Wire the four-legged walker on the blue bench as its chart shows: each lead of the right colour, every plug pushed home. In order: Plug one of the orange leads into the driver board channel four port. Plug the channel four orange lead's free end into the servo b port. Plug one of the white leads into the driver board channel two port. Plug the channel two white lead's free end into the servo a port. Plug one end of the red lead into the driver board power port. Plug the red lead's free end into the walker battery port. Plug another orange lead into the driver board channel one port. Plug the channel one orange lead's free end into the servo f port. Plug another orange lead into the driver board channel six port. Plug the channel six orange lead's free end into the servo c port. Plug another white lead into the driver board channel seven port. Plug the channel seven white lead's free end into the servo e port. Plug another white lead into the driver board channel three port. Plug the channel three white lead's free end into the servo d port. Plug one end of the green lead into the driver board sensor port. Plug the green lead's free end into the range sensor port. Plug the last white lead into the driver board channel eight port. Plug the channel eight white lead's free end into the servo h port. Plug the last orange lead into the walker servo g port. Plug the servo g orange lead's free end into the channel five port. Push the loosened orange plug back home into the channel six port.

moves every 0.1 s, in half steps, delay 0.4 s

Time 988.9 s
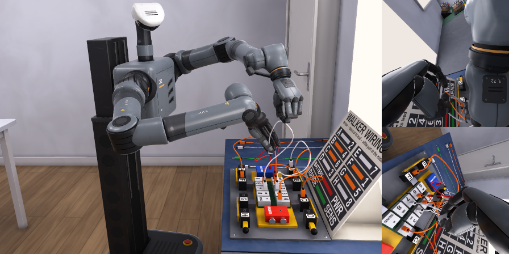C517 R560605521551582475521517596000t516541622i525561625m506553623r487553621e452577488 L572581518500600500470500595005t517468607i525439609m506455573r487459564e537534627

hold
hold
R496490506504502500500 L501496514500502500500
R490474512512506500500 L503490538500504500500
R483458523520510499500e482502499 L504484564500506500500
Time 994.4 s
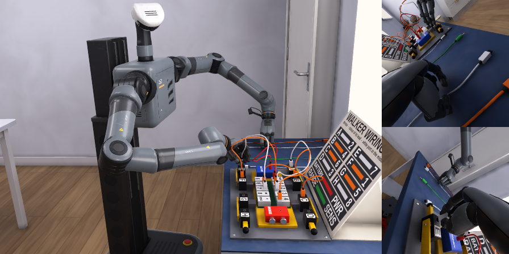C517 R544637573547587512540467585000t515543621i525562625m506553624r487552621e442596496 L582653649500600499519501598007t517470608i525438608m506456575r487460566e529559716

hold
R500508500500502500500
R500512498500506500500
R500514498498506502500
R500516498498502502500
R500516496498498502500
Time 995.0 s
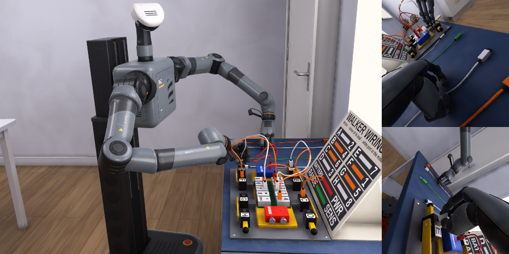C517 R543637573547587512540467585000t515543621i525562625m506553624r487552621e441596496 L582654649500600499519501598006t517470607i525438608m506456575r487460566e529560716

R500518496498494502500
R502518496498490502500
R502518496500490502500
R502514496500494500500
R500516496 Lt500501501
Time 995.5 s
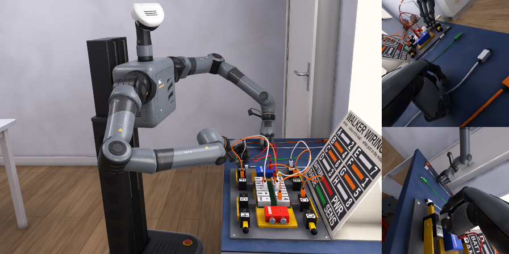C517 R543638573548587511542466584000t514544621i525563625m506554624r487552621e441596496 L582654649500600499519501598006t517470607i525438608m506456575r487460566e529560716

R500518496498502502500
R500518496498506502500
R500520496498506502500
Lt501501501
hold
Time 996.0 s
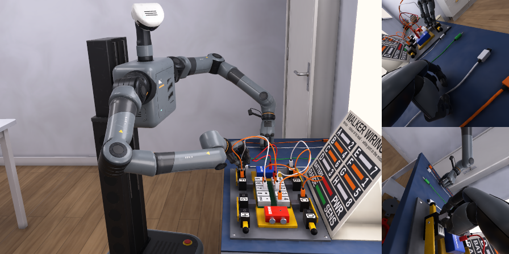C517 R543639573548587514537466587000t514544621i525563626m506554624r487552621e441598497 L582654649500600499519501598006t517470607i525438608m506456575r487460566e529560716

L502502498
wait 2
Lt500495500i500504500
hold
Li500504501
Lt500497500i500504500
Li500505500
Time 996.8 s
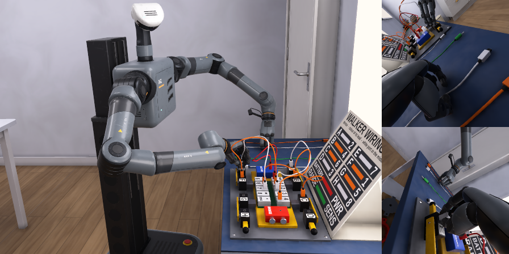C517 R543639572548587513540466585000t514545620i525563626m506554624r487552621e441597497 L582654649500600499519501598007t518470608i525438608m506456575r487460566e529560716

Lt500498500i500505500
Lt500497500i500505500
Lt500496500i500505500
Li500505499
Lt500496500i500505499
